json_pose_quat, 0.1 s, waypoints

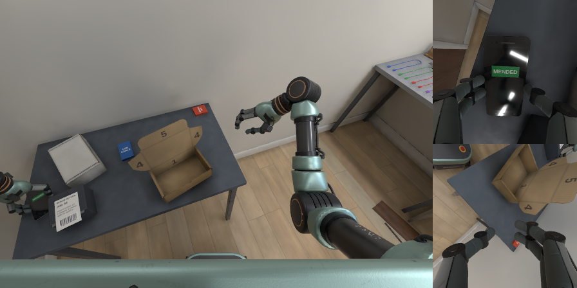R 566 -103 995, 12 59 -79, 16 78 61, 32, tips 0 -25 145, 12 24 146, -12 23 147. L 359 694 796, 0 1 -100, 66 -75 -1, 65, tips 0 41 145, 12 -42 146, -12 -40 146. Base. Head 0 55. Camera 124 0 1523, 57 0 -82, 0 -100 0
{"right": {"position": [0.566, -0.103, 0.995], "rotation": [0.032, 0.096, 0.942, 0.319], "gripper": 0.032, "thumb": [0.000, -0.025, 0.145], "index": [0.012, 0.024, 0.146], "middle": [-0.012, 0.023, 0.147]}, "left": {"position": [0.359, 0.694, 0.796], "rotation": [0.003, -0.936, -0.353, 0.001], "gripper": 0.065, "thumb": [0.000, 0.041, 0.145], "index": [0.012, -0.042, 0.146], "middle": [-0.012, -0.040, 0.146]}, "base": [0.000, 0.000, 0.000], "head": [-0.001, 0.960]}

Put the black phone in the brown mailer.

{"right": {"position": [0.567, -0.102, 0.995], "thumb": [0.000, -0.024, 0.145], "middle": [-0.012, 0.024, 0.147]}, "left": {"position": [0.358, 0.693, 0.792], "rotation": [-0.001, -0.938, -0.347, 0.001], "gripper": 0.035, "thumb": [0.000, 0.016, 0.139], "index": [0.012, -0.019, 0.143], "middle": [-0.012, -0.015, 0.142]}, "base": [-0.001, -0.001, 0.000], "head": [0.011, 0.961]}
